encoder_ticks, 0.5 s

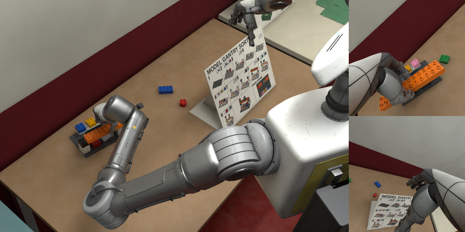R joints 92 50 -58 110 -110 97 -103, 560 -53 500, 0 0 -100, 100 0 0, 104, tips 9 -10 133, 25 112 135, 7 113 135, -11 113 131. L joints 14 50 -29 107 20 -69 56, 610 404 131, 0 -1 -100, -96 -26 0, 25, tips 15 -31 134, 25 -72 135, 6 -72 135, -11 -47 60. Torso joints 931. Base. Camera -386 624 1306, 61 -30 -74, -37 -93 7
3092,2613,1391,3304,792,3146,871,104,9,-10,133,25,112,135,7,113,135,-11,113,131,2206,2614,1721,3264,2278,1267,2686,25,15,-31,134,25,-72,135,6,-72,135,-11,-47,60,931,0,0,2048

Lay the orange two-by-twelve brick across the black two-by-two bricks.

3092,2613,1392,3306,793,3147,872,104,9,-10,133,25,112,135,7,113,135,-11,113,131,2253,2577,1708,3129,2272,1335,2660,11,19,-71,116,23,-50,127,6,-52,126,-11,-46,60,931,0,0,2048
